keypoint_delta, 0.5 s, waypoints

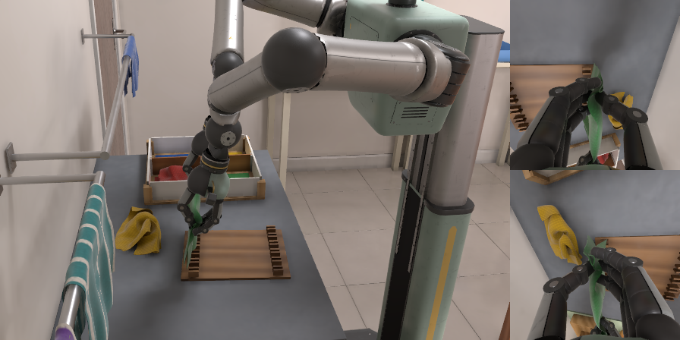R -126 648 1233, -27 96 -2, 96 27 4, 0, tips 0 -8 143, 23 3 145, 0 10 148, -23 3 144. L -113 652 1046, -26 97 -1, -97 -26 -4, 0, tips 0 9 143, 23 -1 145, 0 -9 147, -23 -2 145. Base. Camera 800, 1 44 90, 100 -3 0

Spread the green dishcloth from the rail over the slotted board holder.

R516525500494499500502501500t500503498i500500500m500492497r500500500 L510520500496499500504501500t500497499i500500501m500504498r500500500 B500500500
